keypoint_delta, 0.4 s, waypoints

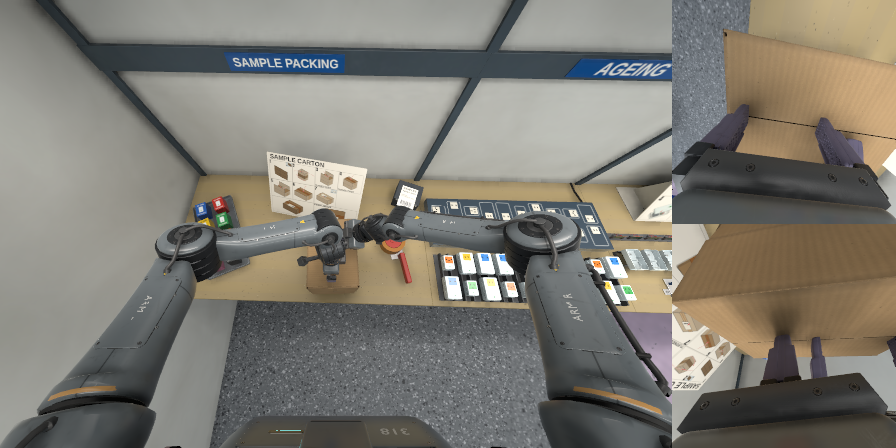R 3 788 273, -61 79 9, 2 13 -99, 0. L -16 794 177, 0 100 0, -2 0 100, 94. Base. Head 0 67. Camera 1799, 0 92 39, 100 0 0

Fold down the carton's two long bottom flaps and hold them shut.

R539457489513508509523516489 L499504499500500505500500496 B500500500
